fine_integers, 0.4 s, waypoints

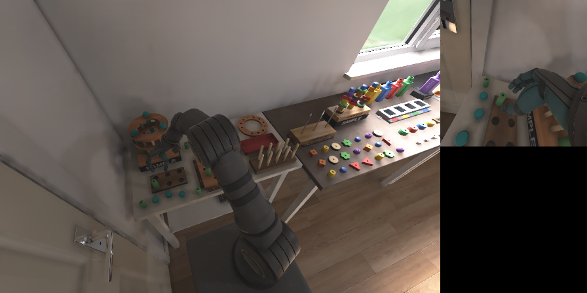R 464 226 141, -35 13 -93, 35 94 0, 34, tips 12 16 105, 20 63 106, 5 63 106. Base. Camera 12 133 744, 61 -22 -76, -34 -94 0
46420,22619,14067,-4861,-27251,-949,3410,1225,1601,10476,1993,6272,10587,515,6271,10562,0,0,0

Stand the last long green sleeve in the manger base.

46822,26857,9644,-4835,-27270,-1043,3380,1239,1606,10478,1990,6277,10584,512,6277,10558,11,-4,2
